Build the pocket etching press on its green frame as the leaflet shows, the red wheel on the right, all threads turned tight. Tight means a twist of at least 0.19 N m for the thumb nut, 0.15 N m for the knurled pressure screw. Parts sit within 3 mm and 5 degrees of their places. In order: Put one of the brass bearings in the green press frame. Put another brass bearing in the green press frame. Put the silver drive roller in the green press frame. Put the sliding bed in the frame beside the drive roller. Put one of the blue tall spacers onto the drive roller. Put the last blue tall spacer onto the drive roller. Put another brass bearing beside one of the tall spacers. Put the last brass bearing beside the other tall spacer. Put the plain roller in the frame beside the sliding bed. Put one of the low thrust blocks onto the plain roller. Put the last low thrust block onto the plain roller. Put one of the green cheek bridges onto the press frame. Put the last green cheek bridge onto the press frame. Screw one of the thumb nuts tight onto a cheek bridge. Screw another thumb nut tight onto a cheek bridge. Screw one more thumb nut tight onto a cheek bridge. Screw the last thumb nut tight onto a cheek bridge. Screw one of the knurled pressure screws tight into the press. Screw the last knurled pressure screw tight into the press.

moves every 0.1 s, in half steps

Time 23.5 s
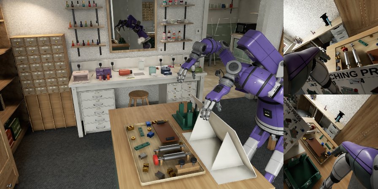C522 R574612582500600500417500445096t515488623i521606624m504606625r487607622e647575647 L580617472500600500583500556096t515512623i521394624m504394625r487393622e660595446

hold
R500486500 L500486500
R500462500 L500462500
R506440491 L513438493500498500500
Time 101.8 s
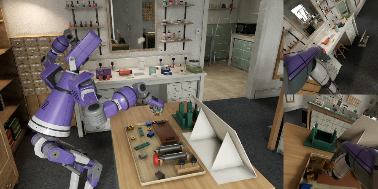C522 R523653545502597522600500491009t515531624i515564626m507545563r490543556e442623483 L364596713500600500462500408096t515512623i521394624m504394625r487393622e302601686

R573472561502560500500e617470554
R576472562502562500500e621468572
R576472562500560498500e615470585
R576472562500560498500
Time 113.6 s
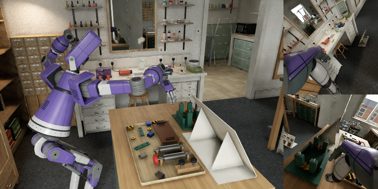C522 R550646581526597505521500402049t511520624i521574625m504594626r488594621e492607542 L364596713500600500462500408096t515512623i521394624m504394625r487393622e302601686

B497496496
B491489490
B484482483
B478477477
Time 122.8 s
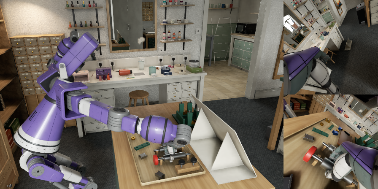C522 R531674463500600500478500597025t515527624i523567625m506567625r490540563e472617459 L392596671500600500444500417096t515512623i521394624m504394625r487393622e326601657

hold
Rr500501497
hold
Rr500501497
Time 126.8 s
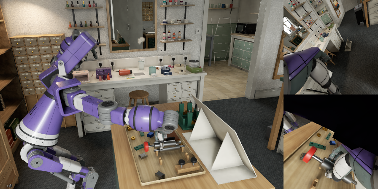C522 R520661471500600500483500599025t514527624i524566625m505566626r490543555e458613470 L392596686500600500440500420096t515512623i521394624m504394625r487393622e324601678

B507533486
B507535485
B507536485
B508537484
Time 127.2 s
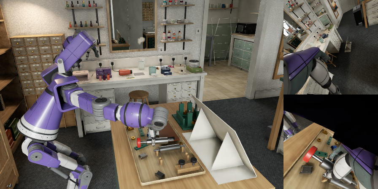C522 R510661480500600500488500599025t515527624i524566625m505566626r490543555e449613481 L392596701500600500436500423096t515512623i521394624m504394625r487393622e324601694

B508538484
B508539484
B508539484
B508540484
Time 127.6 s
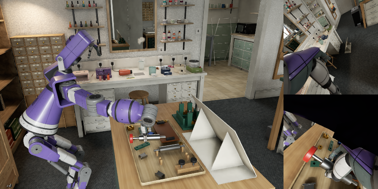C522 R500661489500600500493500600025t515527624i524566625m505566626r490543555e439613492 L393596715500600500433500426096t515512623i521394624m504394625r487393622e325601711

B508539484
B508538484
B508537484
B507536485
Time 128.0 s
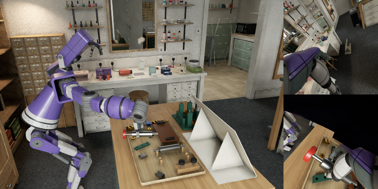C522 R491661498500600500497500600025t515527624i524566625m505566626r490543555e430613504 L395596730500600500429500430096t515512623i521394624m504394625r487393622e327601729

B507535486
B506532487
B506531487
B506529488
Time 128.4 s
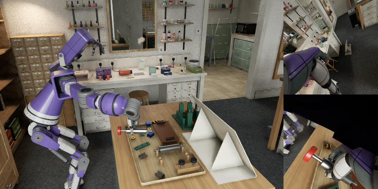C522 R484661506500600500501500600025t515527624i524566625m505566626r490543555e423613515 L397596740500600500427500432096t515512623i521394624m504394625r487393622e329601744

B506526489
B505523490
B504521491
B503518493
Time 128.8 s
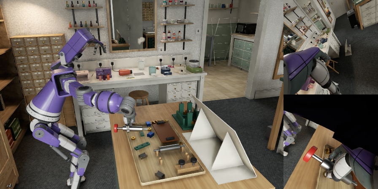C522 R478661513500600500505500600025t515527624i524566625m505566626r490543555e418613523 L399596750500600500424500435096t515512623i521394624m504394625r487393622e331601754

B503515494
B502512495
B502509496
B501505498
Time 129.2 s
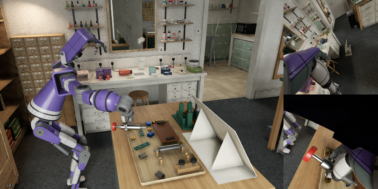C522 R475661516500600500506500600025t515527624i524566625m505566626r490543555e415613527 L400596755500600500423500436096t515512623i521394624m504394625r487393622e332601760

Ri496477490 B501502499
B503503498
B508508495
B514513492
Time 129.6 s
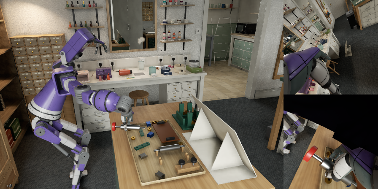C522 R475661516500600500507500600025t515526624i523566625m505566626r490543555e415613529 L402596756500600500423500437096t515512623i521394624m504394625r487393622e334601762

B519518489
B524523486
B528527484
B531530482
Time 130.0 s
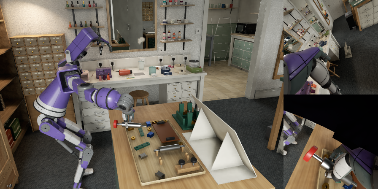C522 R476661524500600500511500599025t515526624i523566625m505566626r490543555e417613538 L413596766500600500420500440096t515512623i521394624m504394625r487393622e345601774

B534532480
B537534478
B538535477
B538535478
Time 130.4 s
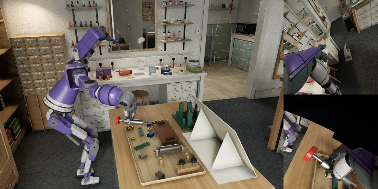C522 R479661534500600500517500598025t515526624i523566625m505566626r490543555e421613552 L432596780500600500416500445096t515512623i521394624m504394625r487393622e365601793

B538535478
B537535478
Rt504541480i497477491 B534533480
B532530481
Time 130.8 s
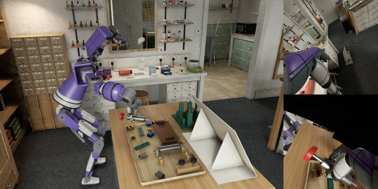C522 R483661543500600500523500597024t515526624i523566625m505566626r490543555e426613566 L449596792500600500413500450096t515512623i521394624m504394625r487393622e385601810

B529527483
B525523485
B520519488
B515514491
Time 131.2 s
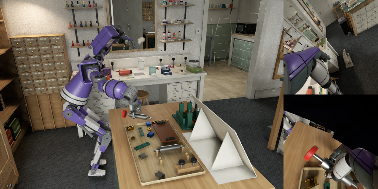C522 R486661552500600500528500596024t515527624i521566625m504565626r490543555e430613576 L466597801500600500411500455096t515512623i521394624m504394625r487393622e401601821

B510510494
hold
Rt503541480 B505501498
B514501495
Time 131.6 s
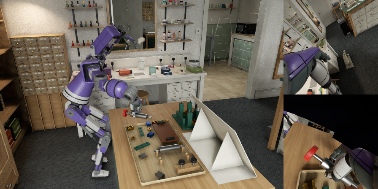C522 R487661553500600500529500596024t515527624i521566625m504566626r490543555e432613578 L470596803500600500410500456096t515512623i521394624m504394625r487393622e405601824

B526502489
B538503485
B548504481
B555505478
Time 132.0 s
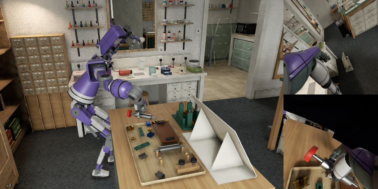C522 R495661551500600500533500594024t514527624i521566625m504566626r490543555e441613579 L489596802500600500409500460096t515512623i521394624m504394625r487393622e425601825

B560505475
B565505474
B566505473
Rt503541480i499478491 B565505473
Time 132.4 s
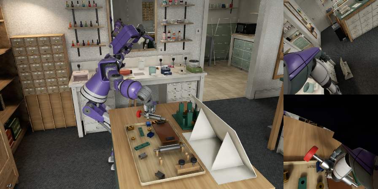C522 R511661548500600500541500591024t514527624i521566625m504566626r490543555e459613579 L524596798500600500406500467096t515512623i521394624m504394625r487393622e462601826

B560504475
B555504478
B548504481
B539503484
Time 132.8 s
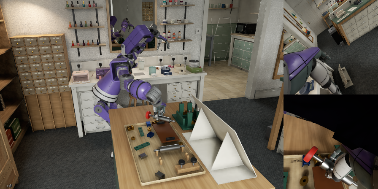C522 R525661543499600500547500588025t513526624i521566625m504566626r490543555e475613578 L555596791500600500404500473096t515512623i521394624m504394625r487393622e495601824

B529502488
B517502493
hold
hold
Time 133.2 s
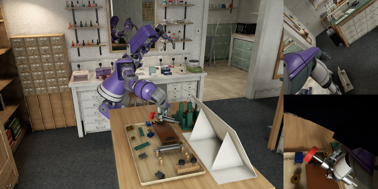C522 R529661541499600500549500587025t513526624i521566625m504566626r490543555e480613578 L566596789499600500403499476096t515512623i521394624m504394625r487393622e506601823

hold
hold
hold
hold
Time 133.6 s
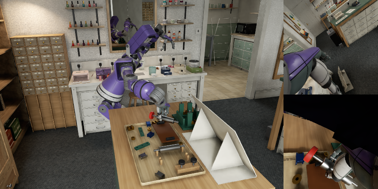C522 R529661541500600500549500587025t513526624i521566625m504566626r490543555e480613578 L565596789500600500403500476096t515512623i521394624m504394625r487393622e506601823

hold
hold
hold
R505490513500508500500
R510484529500518500500
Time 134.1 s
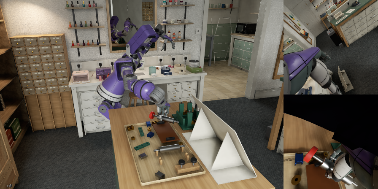C522 R529661542499600500551500586025t513526624i521566625m504566626r490543555e478613577 L565596789500600500403500476096t515512623i521394624m504394625r487393622e506601823

R513476544500526500500
R517472556500532500500
R522470561500536498500
R526470560500536498500
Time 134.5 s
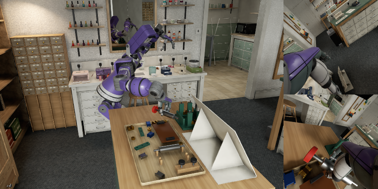C522 R533656553499600500569501573025t513526624i521566625m504566626r490543555e462614577 L565596789500600500403500476096t515512623i521394624m504394625r487393622e506601823

R532468559502536498500
R538468558502538498500
R548466554502538498500
R559464549500536498500
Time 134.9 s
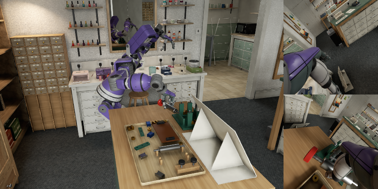C522 R541651565499600500586501551025t513526624i521566625m504566626r490543555e456614578 L565596789500600500403500476096t515512623i521394624m504394625r487393622e506601823

R574460544500536498500t503541481i500479493m501478489
R589456537500534498500
R598460521502528500500
R599468506502520500500
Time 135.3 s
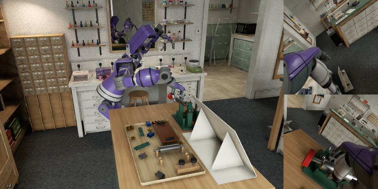C522 R559643572499600500596500529024t510527624i525564625m508567626r490543555e467612577 L565596789500600500403500476096t515512623i521394624m504394625r487393622e506601823

R595486497500514498500t508541481m497478489
R580506492498510498500e571494506
R545534493e535500503
R514554497t510541481i496480492m500476488e502506500
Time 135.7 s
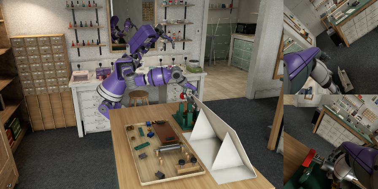C522 R576644572500600500598500522024t510527624i524565625m505567626r490543555e482611578 L565596789500600500403500476096t515512623i521394624m504394625r487393622e506600823

R498566498e487512498
R496566499e489512498
R498556498m497478490e494510499
R498540500500502500500
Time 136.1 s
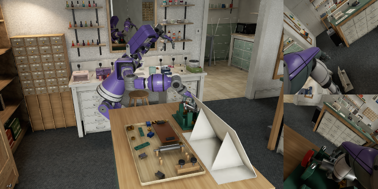C522 R576660571500600500598500522024t512526624i523565625m509566625r490543555e481614578 L565596789500600500403500476096t515512623i521394624m504394625r487393622e506601823

R498520500t509542480m496480491
hold
R500494500m496478489
hold
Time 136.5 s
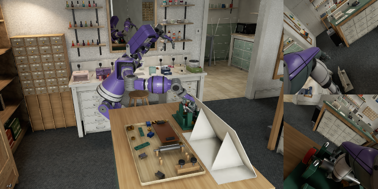C522 R576663571500600500598500521024t513527624i522566625m507566626r490543555e481614578 L565596789500600500403500476096t515512623i521394624m504394625r487393622e506601823

hold
hold
hold
R498492500
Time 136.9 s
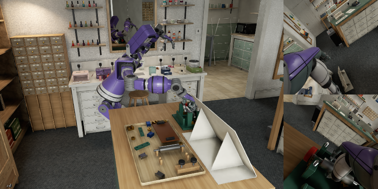C522 R576663571500600500598500521024t515526624i522566625m505565625r490543555e481614578 L565596789500600500403500476096t515512623i521394624m504394625r487393622e506601823

hold
hold
hold
R498496502504500501500
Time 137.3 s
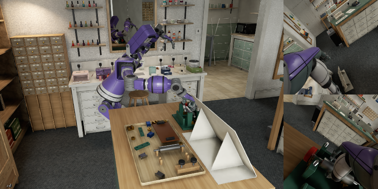C522 R576663571500600500598500521024t515526624i522566625m505565625r490543555e480614578 L565596789500600500403500476096t515512623i521394624m504394625r487393622e506601823

R499496504511502502500
R499496504511502502500
R498498502
R498500502
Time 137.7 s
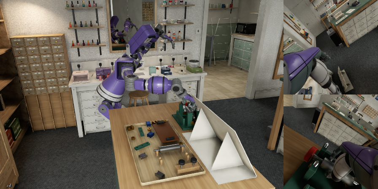C522 R576663572498600506598500520024t515526624i522566625m505565625r490543555e481615578 L565596789500600500403500476096t515512623i521394624m504394625r487393622e506601823

hold
R500500500500500500500
R500504500
R500506500
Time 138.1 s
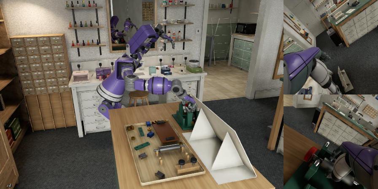C522 R576665572498600506598500520024t515526624i522566625m505565625r490543555e481615578 L565596789500600500403500476096t515512623i521394624m504394625r487393622e506601823

R500504500
R500502498
R499500496
R499498496498500500500t505542480m500480490
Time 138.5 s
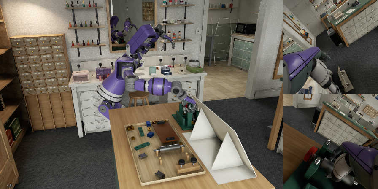C522 R576667571498600506598500520024t515526624i522566625m505565625r490543555e482615578 L565596789500600500403500476096t515512623i521394624m504394625r487393622e506601823

R500498498494500499500
R500500502491500498500
R498502502491500498500
R498504502493500497500
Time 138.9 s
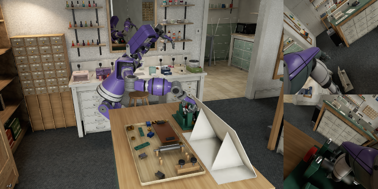C522 R576668571499600501598501520024t514526624i522566625m505565625r490543555e481615578 L565596789500600500403500476096t515512623i521394624m504394625r487393622e506601823

R498504502
R500506502
R500506502
R500508502
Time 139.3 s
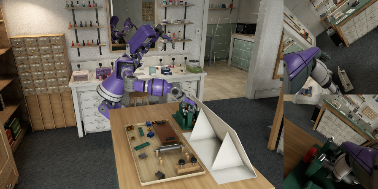C522 R576670571500600500598500520024t514526624i522566625m505565625r490543555e480616578 L565596789500600500403500476096t515512623i521394624m504394625r487393622e506601823

R500506502
R500502502
hold
R498498500
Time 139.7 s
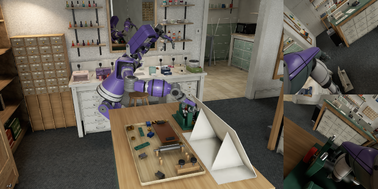C522 R576672572500600500598500520024t513526624i522566625m505566625r490543555e480616578 L565596789500600500403500476096t515512623i521394624m504394625r487393622e506601823

hold
hold
R500500500t503523493i500489497m501489496
R500498500t501500500i500499500m500499500
Rt500499500i500501500m499501500
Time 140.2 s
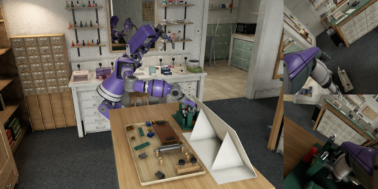C522 R576672572500600500598500520026t513525624i522566626m506566626r490543555e480616578 L565596789500600500403500476096t515512623i521394624m504394625r487393622e506601823

R498494500t500499500i499502500
Rt500499499m500501499
Rt500499499i500502499m500502499
Rt501496500i501505500m501505499r500498504
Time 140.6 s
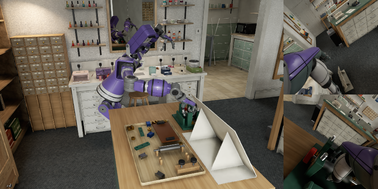C522 R576671572500600500598500520032t513523624i521569625m505569626r490543555e480616578 L565596789500600500403500476096t515512623i521394624m504394625r487393622e506601823

Rt501498501i502505500r500497506
R500500500i502502500m501502500r500498508
Rt501501500i501499500m501499500
Rr500500504
